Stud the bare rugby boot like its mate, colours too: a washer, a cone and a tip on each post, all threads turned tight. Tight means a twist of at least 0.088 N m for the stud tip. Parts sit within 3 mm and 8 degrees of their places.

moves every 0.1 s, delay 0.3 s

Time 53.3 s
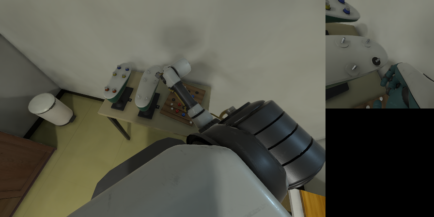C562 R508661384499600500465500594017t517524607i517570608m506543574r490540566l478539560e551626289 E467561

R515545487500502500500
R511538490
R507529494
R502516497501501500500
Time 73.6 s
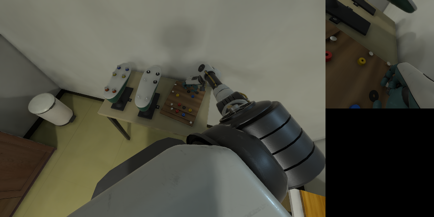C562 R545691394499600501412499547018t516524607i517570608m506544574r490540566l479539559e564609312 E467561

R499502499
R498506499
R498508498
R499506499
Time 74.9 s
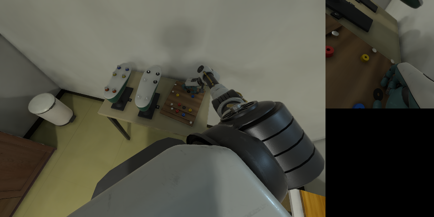C562 R545695394500600500412500547016t517525607i517569608m506544574r490540566l479539559e560609315 E467561

Rt500501500i500496500
Rt500502500i500496501
Rt500499500i500499500
Rt500502499i500498499m500500498r500500499l500500499
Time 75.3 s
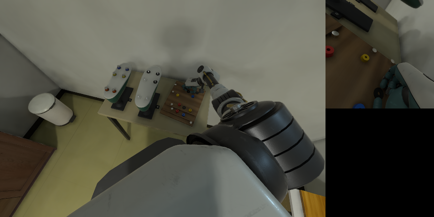C562 R545696394500600500412500547010t517529606i518564607m506544574r490540566l479539559e560609315 E467561

Ri500498498m500500497r500500497l500500497
Rt500504499i500496499m500500497
Ri501495499m500500497r500500497l501500497
Rm500500497r500500497
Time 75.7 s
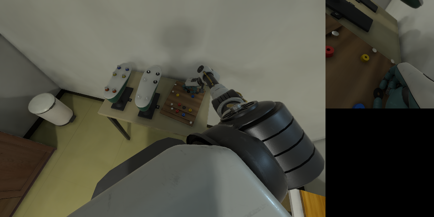C562 R545696394500600500412500547010t517529606i518563607m506544573r490540565l479539559e560609315 E467561

Rm500500497l500501498
R499498499m500500497r500500497l500501498
R499492499
R497483498m500500497r500501498l500501498
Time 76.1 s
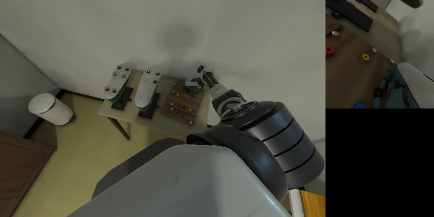C562 R545695394500600500412500547009t518529607i518563608m506544568r490540561l479539555e560609315 E467561

R490470498
R481461496
R471456495m500501499r499501499
R464454494
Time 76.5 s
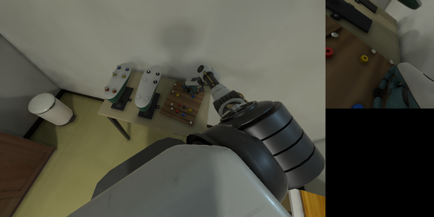C562 R544692393500600500412500547009t518529607i518563608m507544565r490541559l479541553e565609311 E467561

R461454494
R460455495
R459456495
R459456495
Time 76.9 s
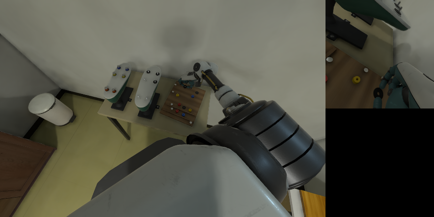C562 R531673392500600501412500547010t518529607i518563608m506545564r490542558l478541552e571610306 E467561

R459457494
R458457494
R455461494
R451466494
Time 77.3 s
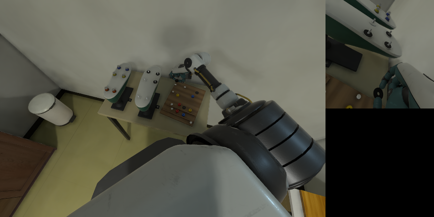C562 R517658390500600501412500547010t518529607i518563608m506545564r490542558l478541552e567612307 E467561

R447475493
R444483493
R444491492
R446497492
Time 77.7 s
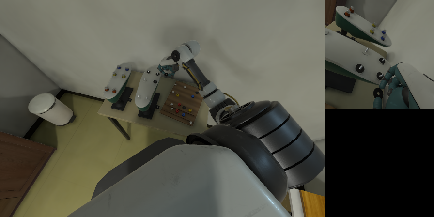C562 R499644388500600500412500547010t518529607i518563608m506545564r490542558l478541552e550617309 E467561

R457503494
R469507495
R485505497
hold
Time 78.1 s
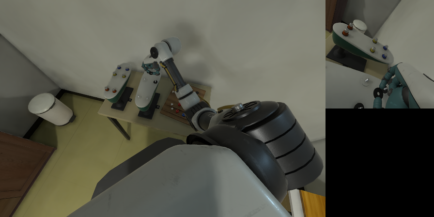C562 R476641385500600500412500547010t518529607i518563608m506545564r490542558l478541552e527620307 E467561

R500498499
hold
hold
R499504499
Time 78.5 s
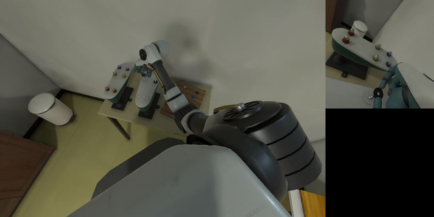C562 R472643385500600500412500547010t518529607i518563608m506545564r490542558l478541552e523620306 E467561

R500509499
R501512499
R501510499
R500507499
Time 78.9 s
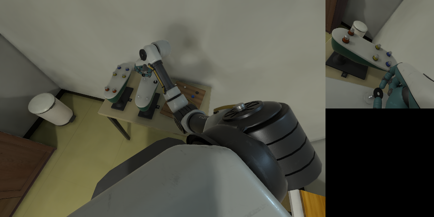C562 R472645385500600500412500547010t518529607i518563608m506545564r490542558l478541552e523620306 E467561

R499504498
R499502498
R500502498
R500503499
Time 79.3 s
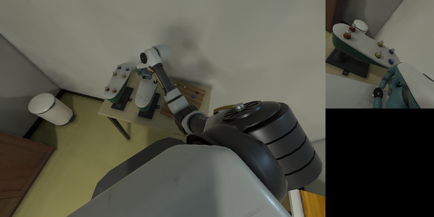C562 R472649385500600500412500547010t518529607i518563608m506545564r490542558l478541552e523621305 E467561

R500505499
R500505499
R499505498
R499503498
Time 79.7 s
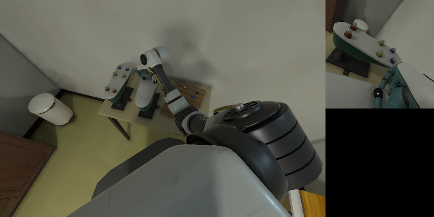C562 R472651385500600500412500547010t518529607i518563608m506545564r490542558l478541552e524621304 E467561

hold
R500498499
hold
hold
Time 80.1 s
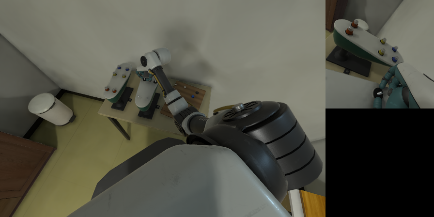C562 R472653385500600500412500547010t518529607i518563608m506545564r490542558l478541552e524621304 E467561

Rt500502499i500498499
Rt500501500i500499500
Rt500498500i500502500
Rt500495501i500505500
Rt499494501i499507500m500499503r500500502l500500502
Rt499496499m500499506r501498503
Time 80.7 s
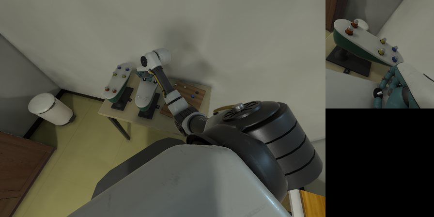C562 R472653385500600500412500547010t517529607i518563608m506545564r490542558l478541552e524621304 E467561

Rm500500506r500499506l501497503
Rt500500499m500500506l501498503
R503492499m500500504l501499503
R509482499m500500503r500500502l500500502
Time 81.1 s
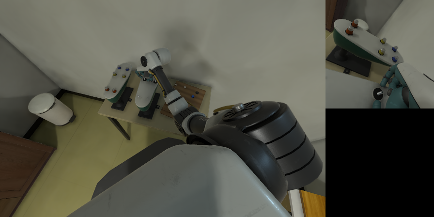C562 R472653385500600500412500547019t517523607i517570608m506544569r490540561l478540555e524621304 E467561

R523477500r500500502l500500502
R540482501l500500502
R554490503500501500500
R559497503
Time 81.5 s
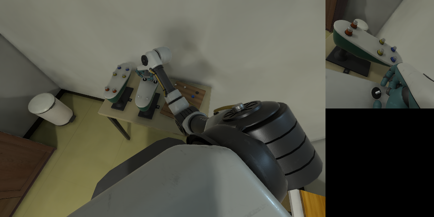C562 R476648385500600501412500547018t517523607i517570608m506544574r490540565l479539558e528621305 E467561

R560503503499501500500
R558510503499501500500
R555517503500502500500
R553525502
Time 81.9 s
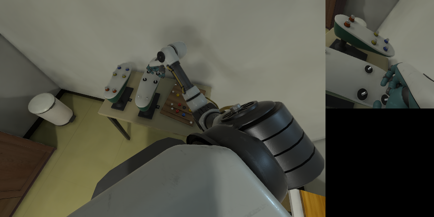C562 R495646387500600501412500548018t517523607i517570608m506544574r490540566l479539559e553617307 E467561

R550530502500501500500
R549534503500501500500
R547536503
R546536503500501500500
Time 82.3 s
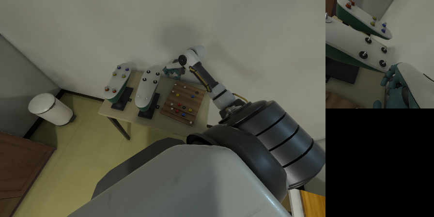C562 R519656388500600500413500550018t517523607i517570608m506544574r490540566l479539559e573609305 E467561

R546536502500502500500
R546536502
R546537502
R544536503500501500500
